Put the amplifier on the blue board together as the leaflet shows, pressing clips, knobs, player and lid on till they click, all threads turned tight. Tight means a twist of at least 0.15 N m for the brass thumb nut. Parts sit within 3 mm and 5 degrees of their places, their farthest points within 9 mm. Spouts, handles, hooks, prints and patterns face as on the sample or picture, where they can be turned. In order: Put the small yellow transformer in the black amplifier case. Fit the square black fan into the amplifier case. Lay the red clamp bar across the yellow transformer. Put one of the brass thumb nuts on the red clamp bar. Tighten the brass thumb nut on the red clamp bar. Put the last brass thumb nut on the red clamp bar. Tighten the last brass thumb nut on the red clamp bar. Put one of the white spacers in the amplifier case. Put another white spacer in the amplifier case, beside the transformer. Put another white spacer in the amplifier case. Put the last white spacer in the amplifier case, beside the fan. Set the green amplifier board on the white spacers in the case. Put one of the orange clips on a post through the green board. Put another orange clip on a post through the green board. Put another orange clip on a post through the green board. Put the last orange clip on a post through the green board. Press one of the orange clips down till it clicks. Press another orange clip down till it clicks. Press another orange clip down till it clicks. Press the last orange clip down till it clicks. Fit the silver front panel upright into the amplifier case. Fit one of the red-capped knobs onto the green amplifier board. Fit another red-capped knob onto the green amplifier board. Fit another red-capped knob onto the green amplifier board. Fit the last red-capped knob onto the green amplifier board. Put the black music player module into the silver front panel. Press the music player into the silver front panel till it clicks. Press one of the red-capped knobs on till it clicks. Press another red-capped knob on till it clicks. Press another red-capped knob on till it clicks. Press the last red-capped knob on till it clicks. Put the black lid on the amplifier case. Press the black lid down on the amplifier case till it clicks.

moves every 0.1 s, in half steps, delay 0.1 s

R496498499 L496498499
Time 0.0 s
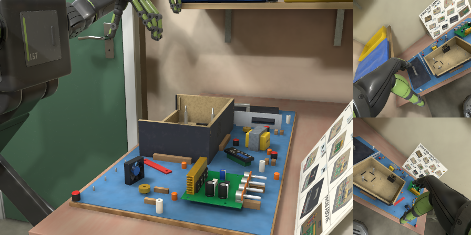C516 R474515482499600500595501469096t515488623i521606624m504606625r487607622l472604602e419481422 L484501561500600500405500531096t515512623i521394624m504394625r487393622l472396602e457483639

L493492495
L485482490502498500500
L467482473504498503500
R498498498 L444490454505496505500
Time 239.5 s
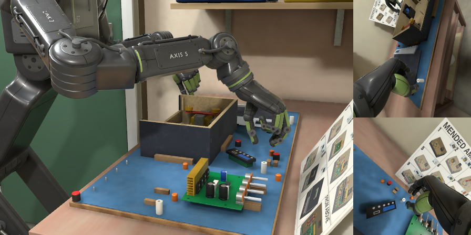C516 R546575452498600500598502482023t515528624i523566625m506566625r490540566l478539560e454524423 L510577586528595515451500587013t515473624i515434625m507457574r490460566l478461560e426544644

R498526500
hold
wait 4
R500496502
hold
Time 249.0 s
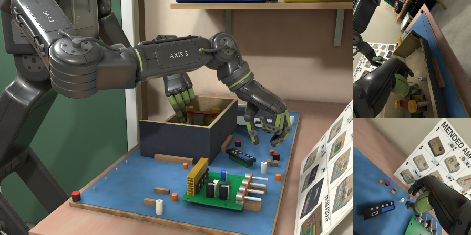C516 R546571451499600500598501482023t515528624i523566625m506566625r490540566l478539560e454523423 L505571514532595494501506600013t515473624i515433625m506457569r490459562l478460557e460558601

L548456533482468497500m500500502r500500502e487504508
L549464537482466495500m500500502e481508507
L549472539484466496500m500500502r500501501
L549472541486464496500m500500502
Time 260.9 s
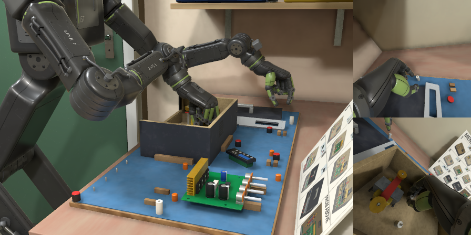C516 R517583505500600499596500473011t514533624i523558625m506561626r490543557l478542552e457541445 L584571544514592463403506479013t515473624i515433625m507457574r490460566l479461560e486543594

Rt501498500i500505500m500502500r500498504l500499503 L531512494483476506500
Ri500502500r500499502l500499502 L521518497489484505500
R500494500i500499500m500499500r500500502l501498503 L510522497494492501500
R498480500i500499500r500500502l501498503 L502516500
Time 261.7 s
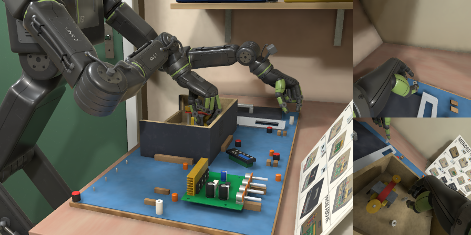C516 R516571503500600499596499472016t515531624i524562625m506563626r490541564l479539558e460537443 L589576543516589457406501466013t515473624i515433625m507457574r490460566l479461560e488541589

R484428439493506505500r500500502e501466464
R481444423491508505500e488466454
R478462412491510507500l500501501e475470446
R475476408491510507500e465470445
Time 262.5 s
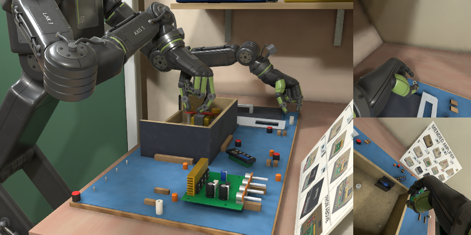C516 R507556466491599485591502458016t515531624i524562625m506563626r490541566l479539560e447524421 L589576543516589457406501466013t515473624i515433625m507457574r490460566l479461560e488541589

R471494407489512509500
R469498407487512506500e445462460
R469500407487512506500e443460462
R469504407487514508500e446464468
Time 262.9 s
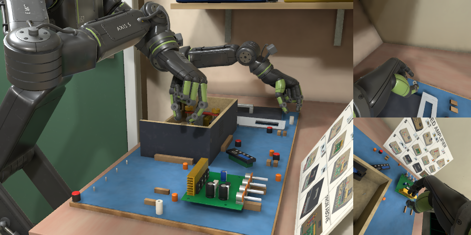C516 R500556445484596478586503450016t515531624i524562625m506563626r490541566l479539560e435516412 L589576543516589457406501466013t515473624i515433625m507457574r490460566l479461560e488541589

R471506407487514508500
R470510409485512506500
R470518411485512506500
R472530415487514508500
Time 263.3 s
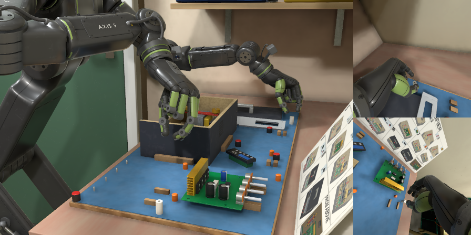C516 R494559424476592470581502441016t515531624i524562625m506563626r490541566l479539560e424509407 L589576543516589457406501466013t515473624i515433625m507457574r490460566l479461560e488541589

R475546422489514509500
R482564441489510505500
R487574460492506503500
R493564481
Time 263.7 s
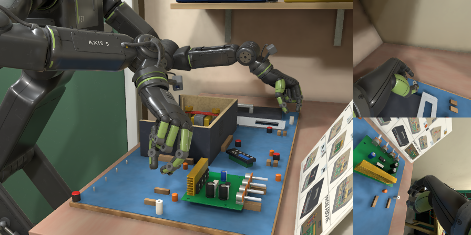C516 R490572410469589466576501435016t515531624i524562625m506563626r490541566l479539560e420510407 L589576543516589457406501466013t515473624i515433625m507457574r490460566l479461560e488541589

R497546495
R497524504
hold
R498498502
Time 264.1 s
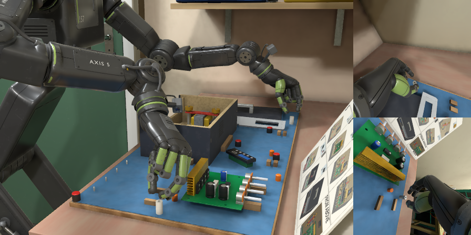C516 R489579409470589465576501435016t515531624i524562625m506563626r490541566l479539560e420512408 L589576543516589457406501466013t515473624i515433625m507457574r490460566l479461560e488541589

hold
hold
L500506502
L500514502
L500522502
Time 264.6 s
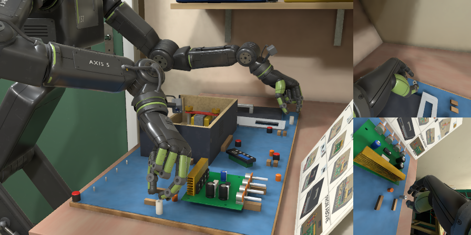C516 R489579409470589465576501435016t515531624i524562625m506563626r490541566l479539560e420512408 L590578543516589457406501466013t515473624i515433625m507457574r490460566l479461560e488541589

L500526502
L498522502
L498512502
hold
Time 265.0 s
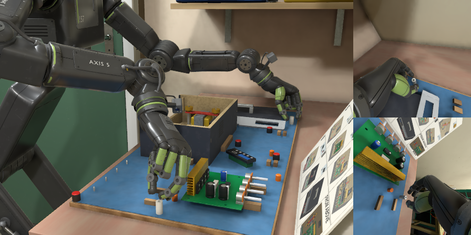C516 R489579409470589465576501435016t515531624i524562625m506563626r490541566l479539560e420512408 L590583543516589457406501466013t515473624i515433625m507457574r490460566l479461560e488542588

L499500504
Lt500496500i500504500
hold
L498496502t500496500
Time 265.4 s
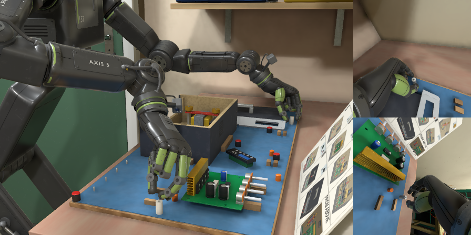C516 R489579409470589465576501435016t515531624i524562625m506563626r490541566l479539560e420512408 L590583543516589457406501466009t515470624i515435625m507457574r490460566l479461560e488542588

Lt500497500i501504500
Lt500497500
Lt500497500i501504500
Lt500496500i500504500
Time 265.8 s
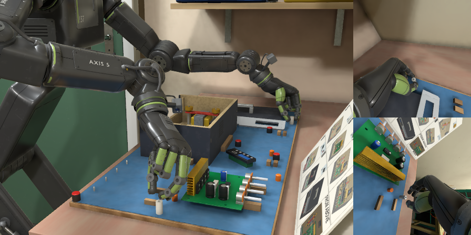C516 R489579409470589465576501435016t515531624i524562625m506563626r490541566l479539560e420512408 L590583543516589457406501466003t515467624i516439625m507457574r490460566l479461560e488542588

hold
Lt500499500i500501500
Lt500495498i500505498m500500499r500500499l500500499
Lt500492497i501508497m500500497r500500497l500500497
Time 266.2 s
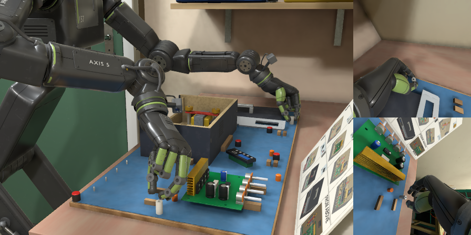C516 R489579409470589465576501435016t515531624i524562625m506563626r490541566l479539560e420512408 L590583543516589457406501466001t515465624i516441625m507457574r490460566l479461559e488542588

Ll501500497
Lt501492498m500500497r500500497
Lm500500497r500500497l501499497
Lt502495499i501504499m500500497r500500497
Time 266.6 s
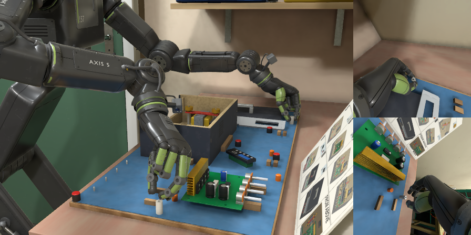C516 R489579409470589465576501435016t515531624i524562625m506563626r490541566l479539560e420512408 L590583543516589457406501466000t514464624i516442625m507456570r490460562l479461556e488542588

L500496502t501497499i500503499m500500497r500500497
L498484500r499499499l499499499
L499470496502502498500
L498454486
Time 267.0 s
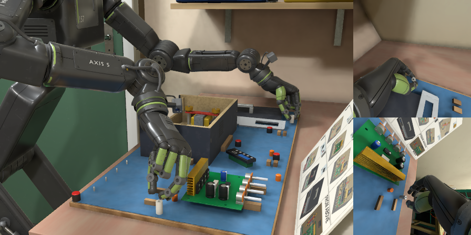C516 R489579409470589465576501435016t515531624i524562625m506563626r490541566l479539560e420512408 L590580542516589457406501467001t515465624i516441625m507456567r490459560l478459554e488541588

L494444471505504497500
L491436448505510497500
L487432434507514497500m500500501l501501501
L480432425507518495500
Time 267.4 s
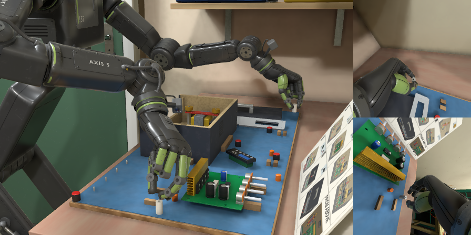C516 R489579409470589465576501435016t515531624i524562625m506563626r490541566l479539560e420512408 L588567532516590460404505473001t515465624i516441625m507456567r490459560l478459554e490538584

L472438425505522497500
L461442432502528498500
L450446438500532498500e505492493
L435456444498534500500e504498513
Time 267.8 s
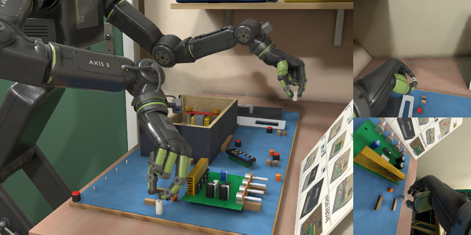C516 R489579409470589465576501435016t515531624i524562625m506563626r490541566l479539560e420512408 L580555517510591460401508492001t515465624i516441625m507456568r490459560l479460555e492536580

L426468449496536501500e506498527
L417478456495538503500e507498535
L413486459495536503500t501495499i501505499m500500499l500499499e500506530
L408496463495534503500t501494499i501506499m500500498r500499499e491514523
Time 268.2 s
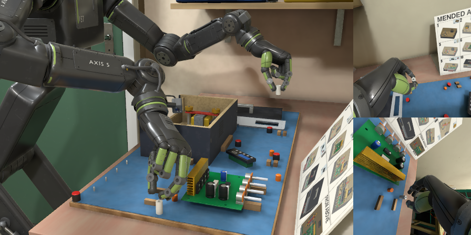C516 R489579409470589465576501435016t515531624i524562625m506563626r490541566l479539560e420513408 L563550506498590457402507519001t515465624i516441625m507456568r490459560l478460554e492537586

L406502464494534501500t501493498i501507498r500499498l500499498e492510527
L408504467494532501500t501492498m500499498r500499498e490510527
L407510471496530501500m500499498r500499498l500499498e486518516
L405512470496528499500t501494498i501506498m500499498r500499498
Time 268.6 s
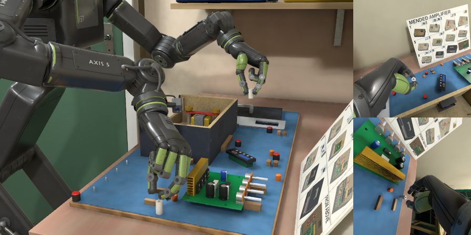C516 R489579409470589465576501435016t515531624i524562625m506563626r490541566l479539560e420512408 L543552498487589456409507541001t515464624i516442625m507455565r490458558l478459552e490540591

L405514470496526499500t501495498i501505498
L405514470496526499500t501497499i501503499m500500501r500500501l501501501
L407518471496526499500i500503499m500501502r500501502l501501502
L407520473498526502500m500501503r500501503l501501502
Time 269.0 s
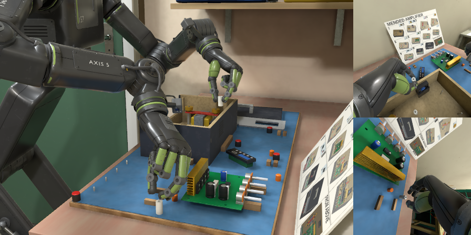C516 R489579409470589465576501435016t515531624i524562625m506563626r490541566l479539560e420513408 L522556491480588457419509558001t515465624i516441625m507455565r490458558l478459553e484546592

L407520475498526502500l501501502
L406524477500526502500
L406528479504526503500
L415534484508526503500
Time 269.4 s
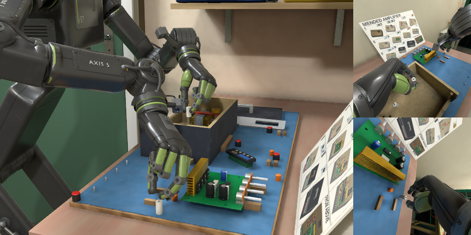C516 R489579409470589465576501435016t515531624i524562625m506563626r490541566l479539560e420513408 L502561485471588463431508572001t515465624i516441625m507456567r490459560l479460554e479550590

L427540490512522504500
L452540495512516504500
L474534500508508503500
L490520503
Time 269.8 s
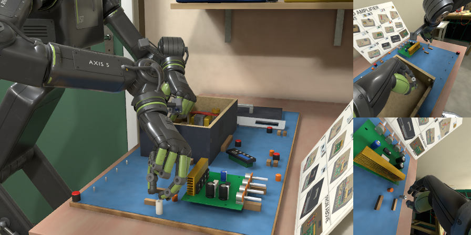C516 R489579409470589465576501435016t515531624i524562625m506563626r490541566l479539560e420513408 L491570484465590473441501580001t515465624i516441625m507456567r490459560l479460554e477551588

hold
hold
L500498502
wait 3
L500498502
L500502502
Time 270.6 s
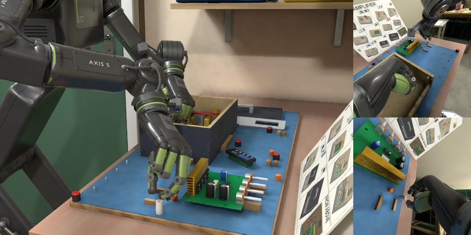C516 R489579409470589465576501435016t515531624i524562625m506563626r490541566l479539560e420513408 L491571484465590473440500580001t515465624i516441625m507456567r490459560l479460554e477551588

L499508504
L499510504
L500508502
hold
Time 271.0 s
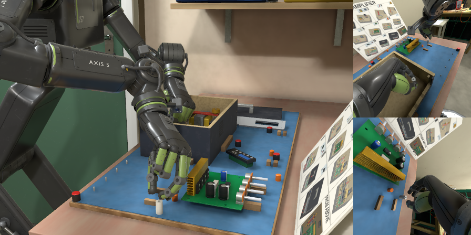C516 R489579409470589465576501435016t515531624i524562625m506563626r490541566l479539560e420513408 L491573484464590473440500580001t515465624i516441625m507456567r490459560l479460554e476552589

hold
hold
Rt500498500i500502500m500499499
Rt500490502i499513503m499493494
Rt500475502i498528502m499482476
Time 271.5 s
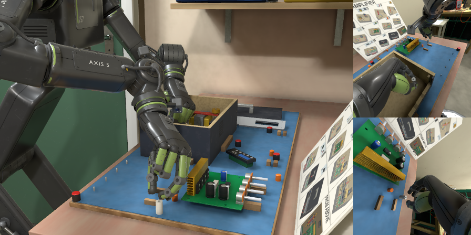C516 R489579409470589465576501435018t515530625i523564626m506562625r490541566l479539560e420513408 L491573484465590473440500580001t515465624i516441625m507456567r490459560l479460554e476552589

Rt500464499i495535498m500481460
Rt501468497i495528496m501492461
Ri494515496m501500477
Rt500492498m500501491
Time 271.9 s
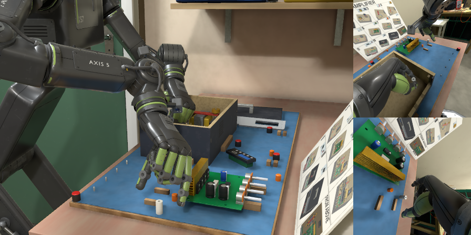C516 R489579409470589465576501435066t515492624i518603625m506543580r490541566l479539560e420513408 L491573484465590473440500580001t515465624i516441625m507456567r490459560l479460554e476552589

Rm500500497
hold
hold
R500484502t500508501i500485502 L499502504
R500474502t500511501i500482502 L497506504
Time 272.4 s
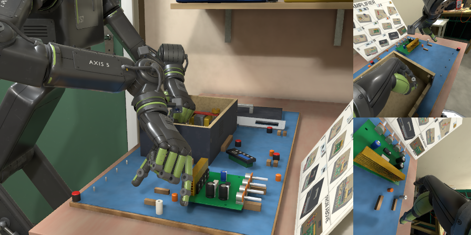C516 R489578409469589465576501435071t515488623i515604624m506544575r490541566l479539560e420512408 L491573484465590473440500580001t515465624i516441625m507456567r490459560l479460554e476552589

R500478502t500514501i500485501 L498514502
R500494502t500512500i500488500 L498520502
R500510500t500512500i500489500 L498522502
R500520502t500513500i500489500e506504503 L500522502
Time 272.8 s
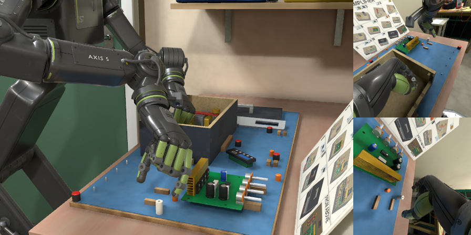C516 R490576409470589465576501435043t515505624i515582626m506544575r490541566l479539560e420512407 L491577484464590473441500580001t515465624i516441625m507456567r490459560l479460554e475553589

R498514502t500512500i500488500 L500518502
R498504502498500500500t500510500i500493500 L500510502t500498499i501503499
Rt500509500i500494500 L497504504500500500500t500499500i500501500
Rt500502500i500498500 Lt500501500i500499500
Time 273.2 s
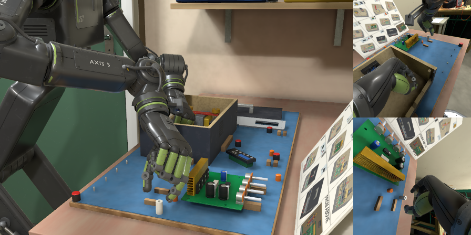C516 R490579409470588465576500435023t515519624i515570626m506543575r490541566l479539560e421512408 L491581484464590473441500580002t515465624i516441625m507456567r490459560l479460554e474553589

Rt500502499i500492498m500500499r500500499l500500499 Lt500503500i499497500
Rt500504500i499498500r500499500l500499500 L500498502
hold
Rt500504500m500500501 Lt500501500i500499500m500500502r500500502l500500502
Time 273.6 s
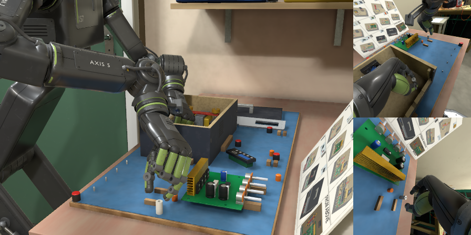C516 R490579409470588465576500435016t515524624i515566625m506543574r490540566l479539560e421512408 L491581484464590474441500580006t515468624i515439625m507456567r490459560l479460554e474553589

Rt500503499i500496499m500501500l500500499 Lt500501500i500498500r500502503
Rt500501500i500499500m500500501l500501500 Lm499500502r500502503
Ri500501500 Lt500501500m499500502r500501503l500500502
Lm500500502
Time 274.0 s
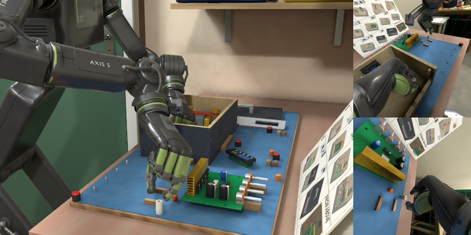C516 R490579409470588465576500435013t515527624i515567626m506543575r490540566l478539560e421512408 L491581484464590474441500580008t515469624i516437625m506456570r490460564l478460557e474553589

Lm500500502r500500502l500500502
L498496502m500500502r500499501
L499486504m500500502
L501476504500500498500m500500502r500500501l501501501
L507470509501500496500
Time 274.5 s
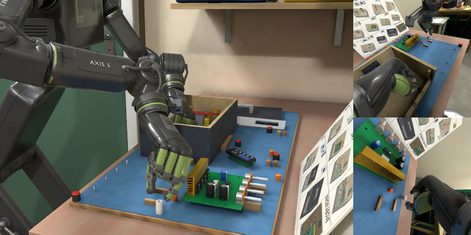C516 R490579409470588465576500435014t515527624i515567625m506543575r490540566l478539560e421512408 L491579484465590474440500580008t515469624i516436625m506456573r490460566l478460559e475553589

L510466514501498492500m500500501
L521458525504496484500
L531446535507496479500e532478517
L541436542510496475500e540470520
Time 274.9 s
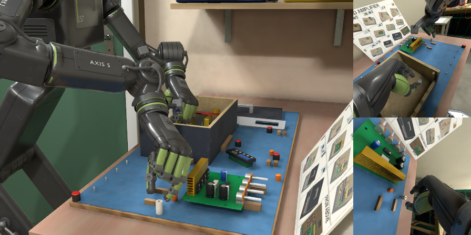C516 R489579409470588465576500435014t515527624i515567625m506543575r490540566l478539560e421512408 L496570489475594476439504579008t515469624i516436625m506456574r490460566l479461560e479550592

L542432546510494471500e538468519
L544428549510492469500
L544430549510494469500
L541434542508494473500
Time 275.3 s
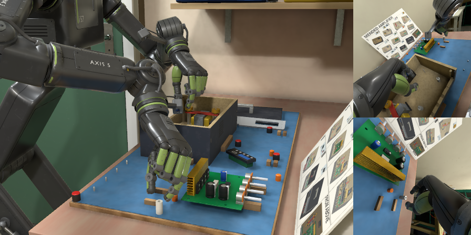C516 R490579409470588465576500435014t515527624i515567625m506543575r490540566l478539560e421512408 L506555499497598482437512577008t515469624i516436625m506456574r490460566l479461560e487543597

L535444537507494477500
L526462528506496483500
L515478520504498488500
L507490511
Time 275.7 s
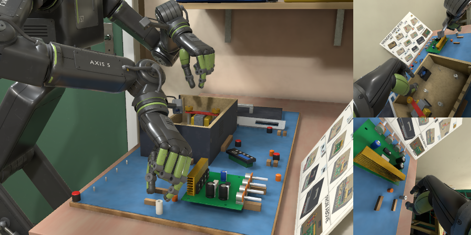C516 R490579409470588465576500435014t515527624i515567625m506543575r490540566l478539560e421512408 L513547506511598487436517575008t515469624i516436625m506456574r490460566l479461560e490538599

L501496504500500498500
hold
hold
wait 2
R500504502
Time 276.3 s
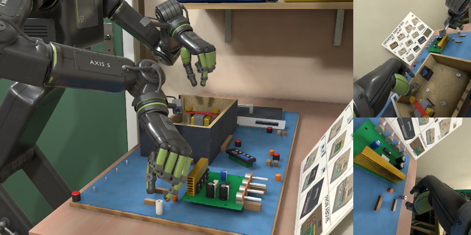C516 R490579409470588465576500435014t515527624i515567625m506543575r490540566l478539560e421512408 L514547506512598487436518575008t515469624i516436625m506456574r490460566l479461560e491538599

R499514504
R497522504
R497522504
R498516502
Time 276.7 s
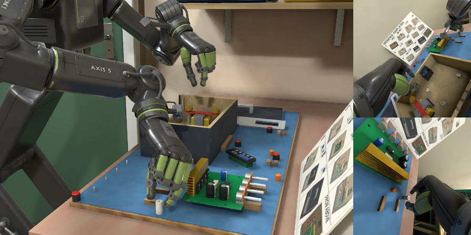C516 R489583409469588465576500435014t515527624i515567625m506543575r490540566l478539560e421514408 L513547506512598487436518575008t515469624i516436625m506456574r490460566l479461560e491538599

R500508502
R500502502
hold
hold
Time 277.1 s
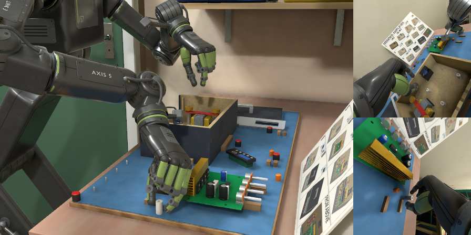C516 R490585409469588465576500435014t515527624i515567625m506543575r490540566l478539560e422515409 L513547506512598487436518575008t515469624i516436625m506456574r490460566l479461560e490538599

Rt500505500i500495500
hold
Rt500505500i501494500
Rt500504500i501494500
Rt500504500i501494500
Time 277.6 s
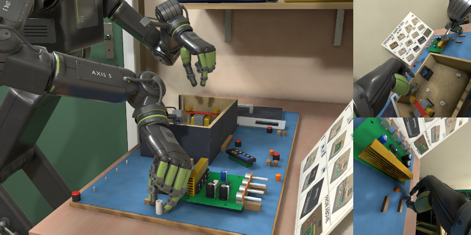C516 R490585409470588465576500435004t515533624i516560626m506543575r490540566l478539560e421515409 L513547506512598487436518575008t515469624i516436625m506456574r490460566l479461560e490538599

Rt500504500i501494500
Rt500501499i500498499
Rt500505498i500494498m500500498r500501499l501500499
Rt501509497i501491497m500500497r500500497l501500497
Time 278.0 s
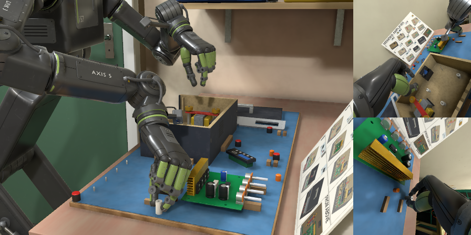C516 R490585409470588465576500435002t515533624i516557626m506543574r490540566l479539560e421515409 L513547506512598487436518575008t515469624i516436625m506456574r490460566l479461560e490538599

Ri501492497m500500497
Rm500500497r500500497l501500497
Rt501509498m500500497r500500497
Rm500500497r500500497l500500498
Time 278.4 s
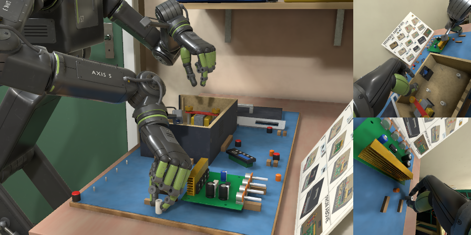C516 R490585409470588465576500435001t515534624i516556625m506544570r491540562l479540556e421515409 L513547506512598487436518575008t515469624i516436625m506456574r490460566l479461560e491538599

R498496502m500500497r500500497l500500498
R499484504
R501468508498498500500m500500497r499501497l500501498
R503452521498492500500
